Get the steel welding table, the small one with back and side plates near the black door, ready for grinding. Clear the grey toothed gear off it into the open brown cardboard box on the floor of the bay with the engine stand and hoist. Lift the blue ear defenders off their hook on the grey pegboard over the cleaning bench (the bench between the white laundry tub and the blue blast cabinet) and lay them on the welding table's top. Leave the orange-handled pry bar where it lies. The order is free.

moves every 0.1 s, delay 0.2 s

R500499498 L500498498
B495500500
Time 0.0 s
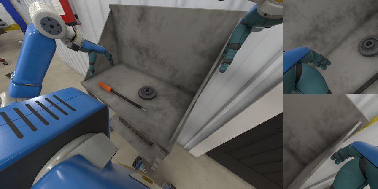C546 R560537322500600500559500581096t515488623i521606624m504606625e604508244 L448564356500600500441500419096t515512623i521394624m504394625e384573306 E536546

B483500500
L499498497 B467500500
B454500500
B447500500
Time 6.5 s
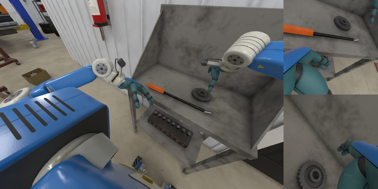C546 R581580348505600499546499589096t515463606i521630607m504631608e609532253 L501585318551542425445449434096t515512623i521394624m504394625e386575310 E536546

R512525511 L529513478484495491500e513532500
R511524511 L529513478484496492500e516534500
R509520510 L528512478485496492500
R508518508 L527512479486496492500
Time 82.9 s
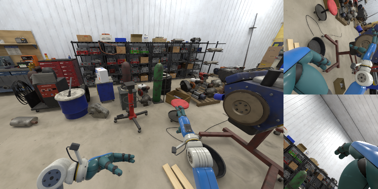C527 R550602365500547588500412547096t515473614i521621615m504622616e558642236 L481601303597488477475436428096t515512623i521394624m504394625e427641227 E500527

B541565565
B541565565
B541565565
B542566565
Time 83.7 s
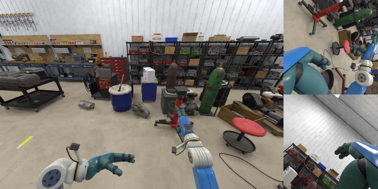C527 R550602365500547588500412547096t515473614i521621615m504622616e559642236 L481601303597488477475436428096t515512623i521394624m504394625e427641227 E500527

B541564564
B540563563
B540562562
B539562562
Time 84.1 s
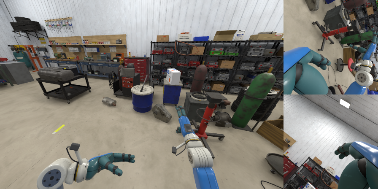C527 R550602365501547588500412547096t515473614i521621615m504622616e559642236 L481601303597488477475436428096t515512623i521394624m504394625e427641227 E500527

B538560560
B538559559
B537557557
B536556556
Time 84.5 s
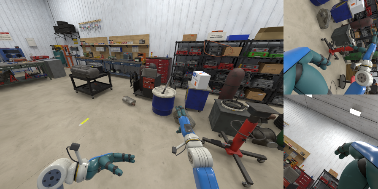C527 R550602365501547588500412547096t515473614i521621615m504622616e559642236 L481601303597488477475436428096t515512623i521394624m504394625e427641227 E500527

B535554554
B534553553
B533550551
B532548548
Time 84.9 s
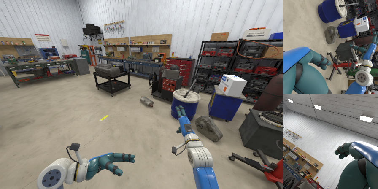C527 R550602365501547588500412547096t515473614i521621615m504622616e559642236 L481601303597488477475436428096t515512623i521394624m504394625e427641227 E500527

B531547547
B529545545
B528542543
B526539539
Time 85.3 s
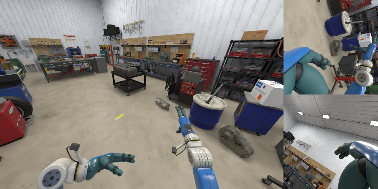C527 R550602365501547588500412547096t515473614i521621615m504622616e558642237 L481601303597488477475436428096t515512623i521394624m504394625e427641228 E500527

B525537537
B523534535
B521532533
B519529530
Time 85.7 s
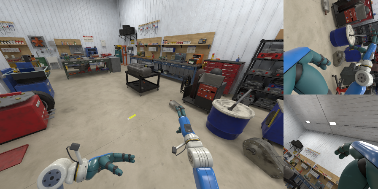C527 R550602365501547588500412547096t515473614i521621615m504622616e558642237 L481601303597488477475436428096t515512623i521394624m504394625e426641228 E500527

B518526527
B516523524
B515521521
B512518518
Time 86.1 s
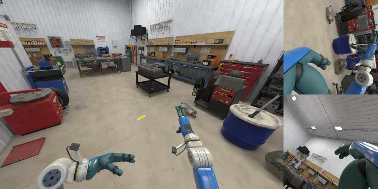C527 R550602365501547588500412547096t515473614i521621615m504622616e558642238 L481601303597488477475436428096t515512623i521394624m504394625e426641228 E500527

B511515515
B508512512
B506509510
B504507507
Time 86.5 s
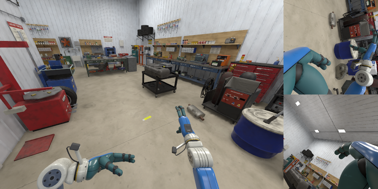C527 R550602365501547588500412547096t515473614i521621615m504622616e557642239 L482601303597488477475436428096t515512623i521394624m504394625e426641228 E500527

B503503503
hold
hold
hold
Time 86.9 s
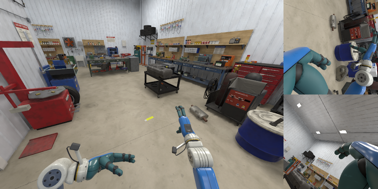C527 R550602365501547588500412547096t515473614i521621615m504622616e557642240 L482601303597488477475436428096t515512623i521394624m504394625e425641228 E500527

hold
hold
hold
B501500500
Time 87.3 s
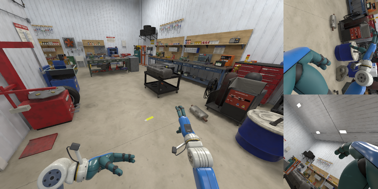C527 R550602365500547588500412547096t515473614i521621615m504622616e556642240 L481601303597488477475436428096t515512623i521394624m504394625e424641229 E500527

B503500500
B506500501
B510501502
B513501502
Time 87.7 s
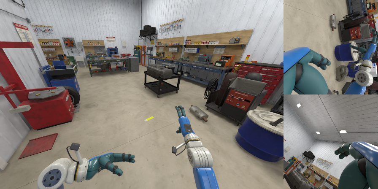C527 R550602365500547588500412547096t515473614i521621615m504622616e556642240 L481601303597488477475436428096t515512623i521394624m504394625e424641229 E500527

B517501502
B520501503
B524502504
B527502504
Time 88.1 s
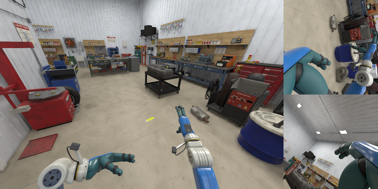C527 R550602365500547588500412547096t515473614i521621615m504622616e556642239 L481601303597488477475436428096t515512623i521394624m504394625e424641228 E500527

B530502504
B533502505
B536502506
B538502506
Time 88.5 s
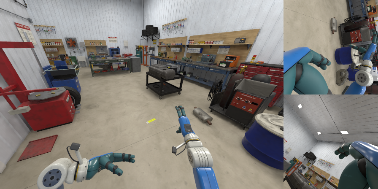C527 R550602365500547588500412547096t515473614i521621615m504622616e556642239 L481601303597488477475436428096t515512623i521394624m504394625e424641227 E500527

B541503506
B545503507
B548503507
B551503507
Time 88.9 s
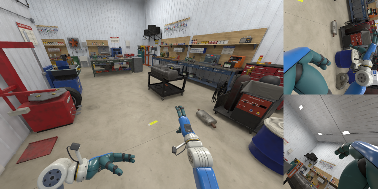C527 R550602365500547588500412547096t515473614i521621615m504622616e556642238 L481601303597488477475436428096t515512623i521394624m504394625e424641227 E500527

B552504508
B555504508
B557504508
B560504509
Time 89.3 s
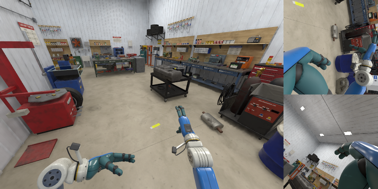C527 R550602365500547588500412547096t515473614i521621615m504622616e556642237 L481601303597488477475436428096t515512623i521394624m504394625e424641226 E500527

B562504510
B564505510
B565505510
B568505510
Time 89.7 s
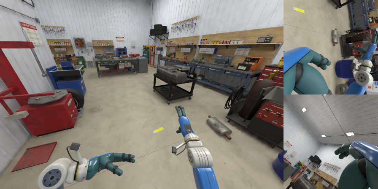C527 R550602365500547588500412547096t515473614i521621615m504622616e556642237 L481601303597488477475436428096t515512623i521394624m504394625e424641226 E500527

B569505510
B571505510
B572505511
B573505511
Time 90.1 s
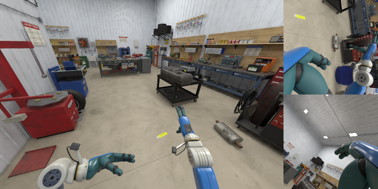C527 R550602365500547588500412547096t515473614i521621615m504622616e556642236 L481601303597488477475436428096t515512623i521394624m504394625e424641225 E500527

B574505511
B576505511
B576505512
B577506512
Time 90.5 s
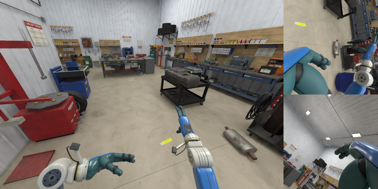C527 R550602365500547588500412547096t515473614i521621615m504622616e556642236 L481601303597488477475436428096t515512623i521394624m504394625e424641225 E500527

B576506511
B578506511
B577505512
B578505512
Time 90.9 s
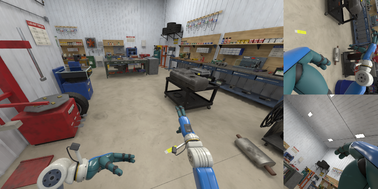C527 R550602365500547588500412547096t515473614i521621615m504622616e556642236 L481601303597488477475436428096t515512623i521394624m504394625e424641225 E500527

B577505511
B578506511
B577506512
B576506512
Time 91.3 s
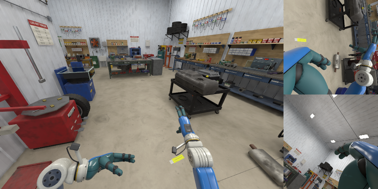C527 R550602365500547588500412547096t515473614i521621615m504622616e556642236 L481601303597488477475436428096t515512623i521394624m504394625e424641225 E500527

B575505511
B574505511
B574505511
B573505511
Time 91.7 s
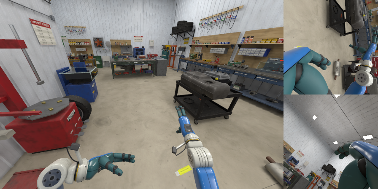C527 R550602365501547588500412547096t515473614i521621615m504622616e556642236 L481601303597488477475436428096t515512623i521394624m504394625e424641224 E500527

B571505511
B569505510
B568505510
B566505510
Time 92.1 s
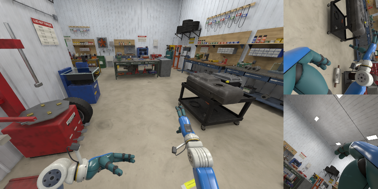C527 R550602365500547588500412547096t515473614i521621615m504622616e556642235 L481601303597488477475436428096t515512623i521394624m504394625e424641224 E500527

B564505510
B562504509
B561504509
B558504509
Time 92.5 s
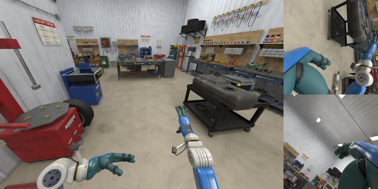C527 R550602365500547588500412547096t515473614i521621615m504622616e556642236 L481601303597488477475436428096t515512623i521394624m504394625e424641225 E500527

B556504508
B553503508
B551503508
B547503507
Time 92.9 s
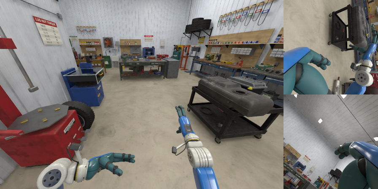C527 R550602365500547588500412547096t515473614i521621615m504622616e556642236 L481601303597488477475436428096t515512623i521394624m504394625e424641225 E500527

B545503506
B543503506
B540503506
B537503506
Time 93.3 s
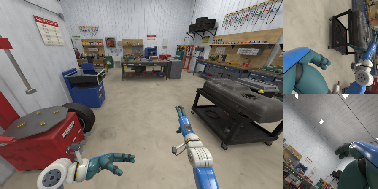C527 R550602365500547588500412547096t515473614i521621615m504622616e556642237 L481601303597488477475436428096t515512623i521394624m504394625e424641226 E500527

B534502505
B530502505
B527502504
B524502503
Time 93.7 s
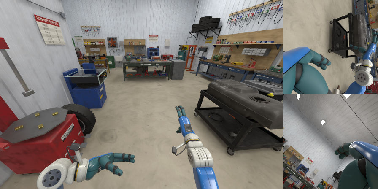C527 R550602365501547588500412547096t515473614i521621615m504622616e556642238 L481601303597488477475436428096t515512623i521394624m504394625e424641226 E500527

B521501503
B517501503
B514501502
B511501502
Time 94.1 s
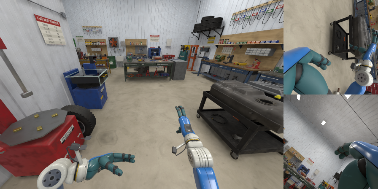C527 R550602365501547588500412547096t515473614i521621615m504622616e556642238 L481601303597488477475436428096t515512623i521394624m504394625e424641227 E500527

B508500501
hold
hold
hold
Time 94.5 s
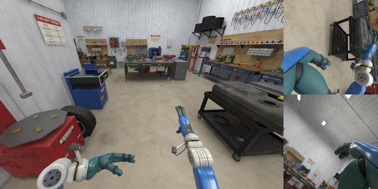C527 R550602365501547588500412547096t515473614i521621615m504622616e556642239 L481601303597488477475436428096t515512623i521394624m504394625e424641228 E500527

hold
hold
hold
hold
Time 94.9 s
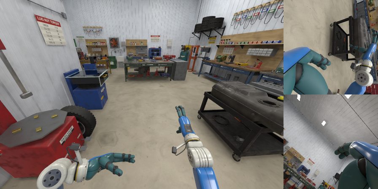C527 R550602365500547588500412547096t515473614i521621615m504622616e556642240 L481601303597488477475436428096t515512623i521394624m504394625e424641229 E500527

B502500500
B505500500
B508500500
B511500500
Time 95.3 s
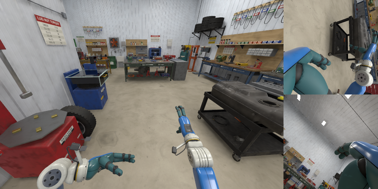C527 R550602365500547588500412547096t515473614i521621615m504622616e556642240 L481601303597488477475436428096t515512623i521394624m504394625e424641229 E500527

B515500500
B519499501
B522499501
B525499500
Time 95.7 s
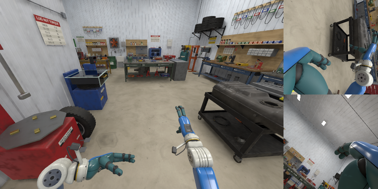C527 R550602365500547588500412547096t515473614i521621615m504622616e556642240 L481601303597488477475436428096t515512623i521394624m504394625e424641228 E500527

B528500500
B531500501
B535499501
B538499501
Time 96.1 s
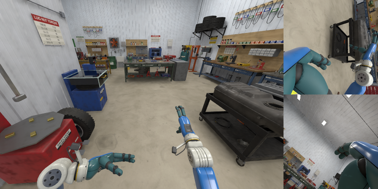C527 R550602365500547588500412547096t515473614i521621615m504622616e556642239 L481601303597488477475436428096t515512623i521394624m504394625e424641227 E500527

B541499501
B543499501
B546499501
B549499501
